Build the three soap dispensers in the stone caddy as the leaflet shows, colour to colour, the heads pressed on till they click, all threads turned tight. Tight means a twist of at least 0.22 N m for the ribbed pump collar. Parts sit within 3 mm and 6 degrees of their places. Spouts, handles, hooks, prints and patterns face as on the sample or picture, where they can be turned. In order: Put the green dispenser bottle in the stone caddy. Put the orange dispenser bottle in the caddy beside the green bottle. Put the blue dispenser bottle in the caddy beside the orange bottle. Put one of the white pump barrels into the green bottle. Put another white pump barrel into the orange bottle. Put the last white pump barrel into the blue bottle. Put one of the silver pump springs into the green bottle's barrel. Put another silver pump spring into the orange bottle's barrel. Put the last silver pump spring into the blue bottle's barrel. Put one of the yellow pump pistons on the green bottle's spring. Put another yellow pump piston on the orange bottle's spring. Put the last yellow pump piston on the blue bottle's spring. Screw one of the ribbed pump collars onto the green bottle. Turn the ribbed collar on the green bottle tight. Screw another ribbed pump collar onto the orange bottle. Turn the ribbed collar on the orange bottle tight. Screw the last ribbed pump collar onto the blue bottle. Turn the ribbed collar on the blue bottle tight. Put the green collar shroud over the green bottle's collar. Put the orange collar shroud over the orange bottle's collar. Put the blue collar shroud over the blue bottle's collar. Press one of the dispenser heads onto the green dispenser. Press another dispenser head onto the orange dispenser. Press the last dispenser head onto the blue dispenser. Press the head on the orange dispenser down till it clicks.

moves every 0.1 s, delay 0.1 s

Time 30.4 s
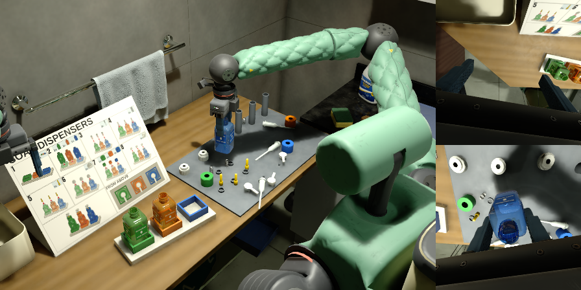C536 R500702542501600500546499589051e621639578 L385662437500600500580500561110e406661326

R479495441500513501500e456482489
R479495440500513501500e454482487
R479495440499513500500e452483485
R479495442499513500500e451483482
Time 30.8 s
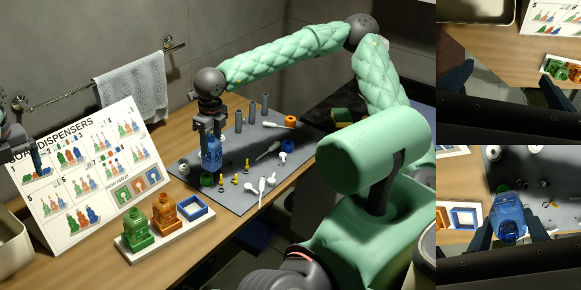C536 R490700517501600501563499578051e603629572 L385662437500600500580500560110e406661326

R479496442499513501500e452483479
R480497446500512501500e454485478
R483501453500510500500e457489479
R488505464499508500500e465495484
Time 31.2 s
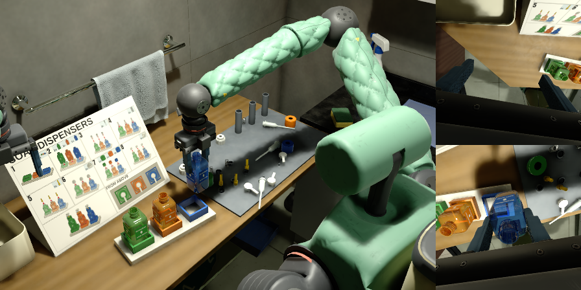C536 R481700494501600501575499566051e584621562 L385662437500600500580500560110e406661326

R494508479499505501500
R499508492
R501506498
R501501500500500500500
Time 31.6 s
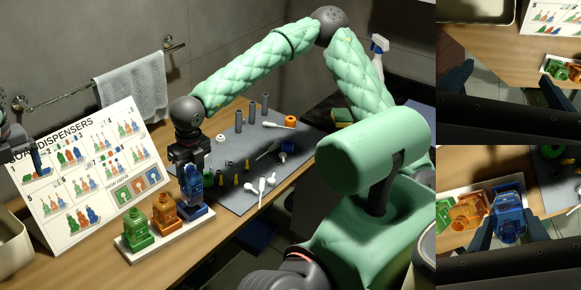C536 R479703488500600500578500562051e579621560 L385661438500600500580500560110e406661326

hold
R501498499
hold
hold
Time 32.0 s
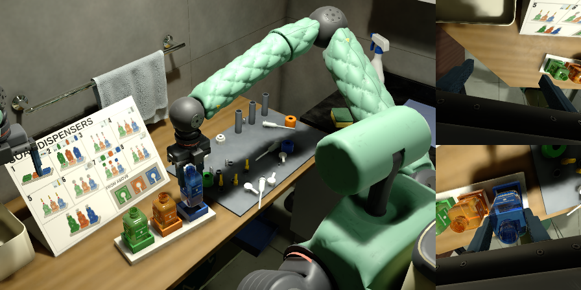C536 R479703488500600500578500562051e579621560 L385662437500600500580500561110e406661326

hold
R502499501
hold
hold
hold
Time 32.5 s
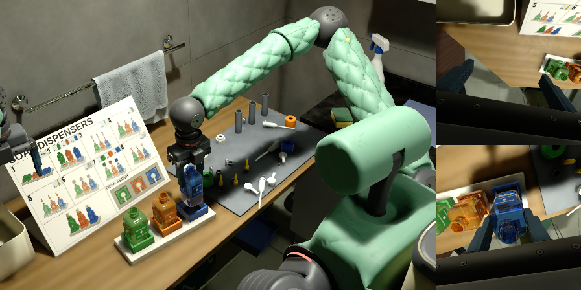C536 R479704488500600500578500562051e579621560 L385662437500600500580500560110e406661326

R502504500
R502509500
R501513500
R501513500
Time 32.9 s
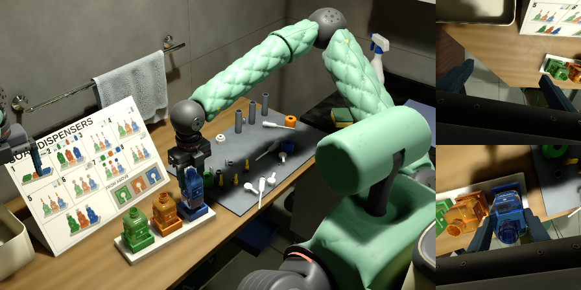C536 R479707488500600500578500562051e578623561 L385662437500600500580500560110e406661326

R501514500
R502514499e492507500
R502512499
R502508500
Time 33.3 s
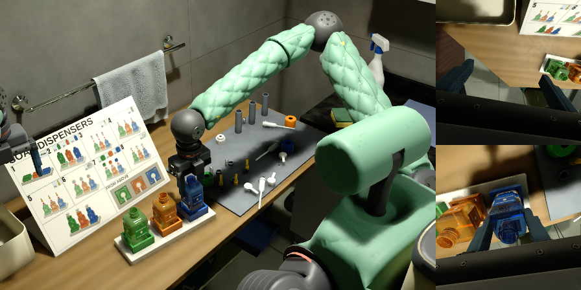C536 R479714488500600500578500562051e577625561 L385662437500600500580500560110e406661326

R501504500
hold
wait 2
R501499500500501500517
hold
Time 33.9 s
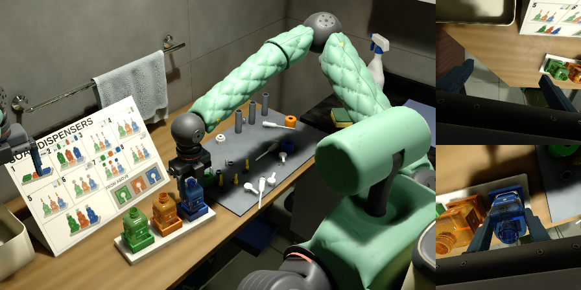C536 R479715488500600500578500562051e576625561 L385662437500600500580500560110e406661326

hold
hold
hold
hold
R502494500
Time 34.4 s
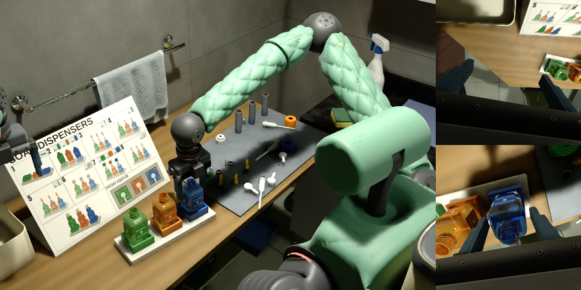C536 R479715488501600500579500561068e576626561 L385662437500600500580500560110e406661326

R502488500
R502476501
R503462502500501500500e508488497
R510460514500509500500e520484499
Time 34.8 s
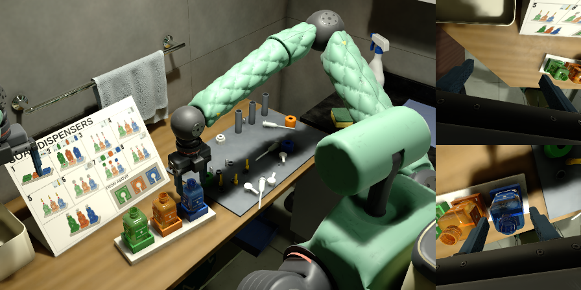C536 R479706489500600500579500561068e580622561 L385662437500600500580500560110e406661326

R520469534500521500500e535488505
R527482550500529499500e545494511
R531490556500534499500e547496511
R531498555500534499500e543499509
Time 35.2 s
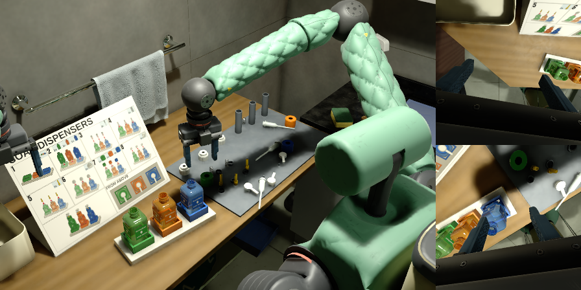C536 R489697507501600499596499527068e599617564 L385661438500600500580500560110e406661326

R531501556501534498500e543501508
R531502556501534498500e541502506
R531502555501534499500e538503505
R532502557501534499500e538504505
